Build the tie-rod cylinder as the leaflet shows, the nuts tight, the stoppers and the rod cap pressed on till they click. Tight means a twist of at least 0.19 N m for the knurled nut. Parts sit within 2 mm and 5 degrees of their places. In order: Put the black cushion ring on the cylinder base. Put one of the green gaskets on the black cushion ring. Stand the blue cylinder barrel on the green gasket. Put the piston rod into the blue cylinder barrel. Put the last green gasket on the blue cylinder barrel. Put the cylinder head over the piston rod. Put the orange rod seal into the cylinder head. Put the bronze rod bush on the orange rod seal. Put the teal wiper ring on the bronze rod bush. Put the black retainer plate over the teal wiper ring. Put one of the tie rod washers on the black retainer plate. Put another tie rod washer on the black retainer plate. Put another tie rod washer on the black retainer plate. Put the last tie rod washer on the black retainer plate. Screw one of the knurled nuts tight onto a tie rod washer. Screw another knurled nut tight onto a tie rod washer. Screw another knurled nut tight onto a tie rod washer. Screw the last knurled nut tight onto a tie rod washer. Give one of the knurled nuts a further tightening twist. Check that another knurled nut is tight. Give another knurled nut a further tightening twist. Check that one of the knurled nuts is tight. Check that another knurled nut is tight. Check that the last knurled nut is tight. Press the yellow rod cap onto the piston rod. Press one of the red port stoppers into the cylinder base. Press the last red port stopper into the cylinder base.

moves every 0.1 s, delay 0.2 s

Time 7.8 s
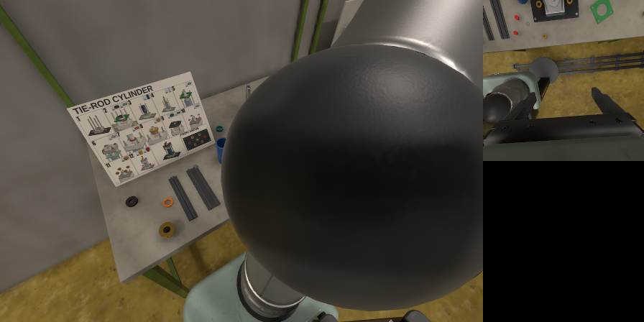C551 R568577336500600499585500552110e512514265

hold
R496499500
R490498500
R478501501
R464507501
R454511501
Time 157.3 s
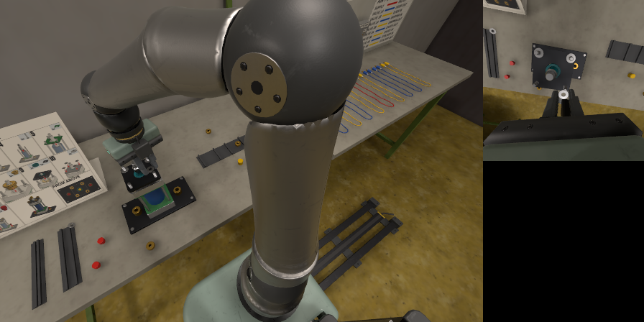C551 R441610337500600500568500573019e511515291

hold
hold
hold
hold
hold
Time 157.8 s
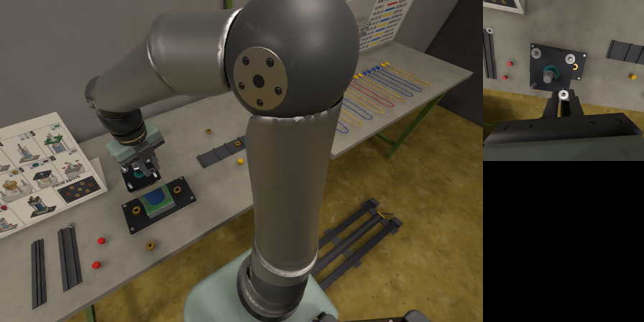C551 R441612337500600500568500573019e511516294

R501501501
R501503501
R501505501
R500507500
R500509500
R500510500
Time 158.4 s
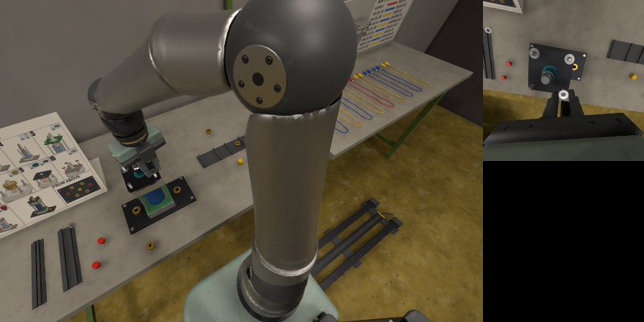C551 R442614337500600500568500573019e511516294

R500508500
R500507500
R500505500
R500503500
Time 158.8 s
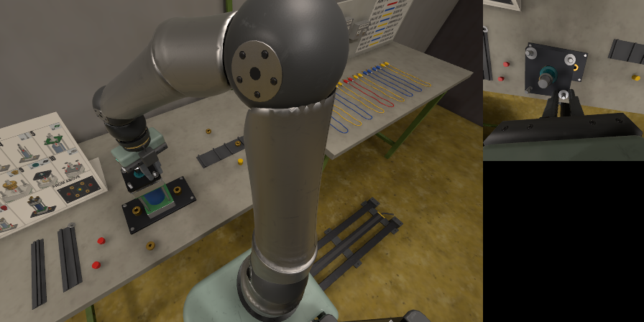C551 R442617337500600500568500573019e511517297

hold
hold
R500502500500499500515
R500502500500499500508
R500502500500500500500
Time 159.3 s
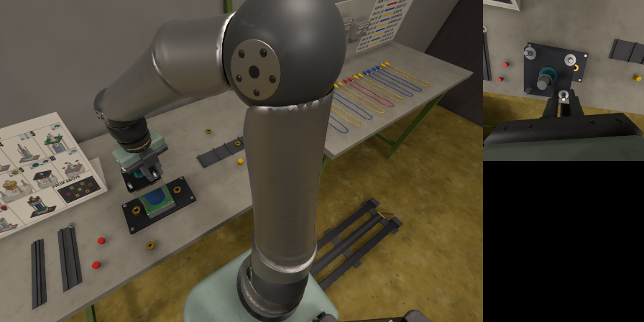C551 R442618337500600500568500573019e511517298

hold
hold
hold
R500495500
R500487500
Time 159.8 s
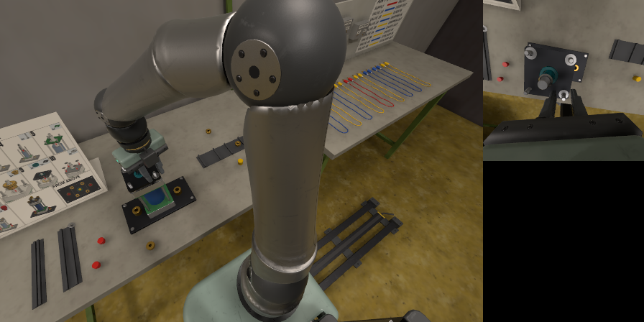C551 R442618337500600500568500573027e511517298

R498474500500502500500
R495464499499505499500
R484463497498512497500
R472469496496519496500
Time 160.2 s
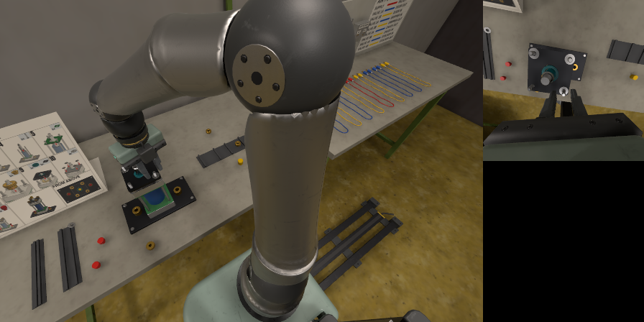C551 R441612337500600500569500573027e511516294

R460485495494524496500
R453501492494527496505
R451514491493528496500
R452520491493529497500
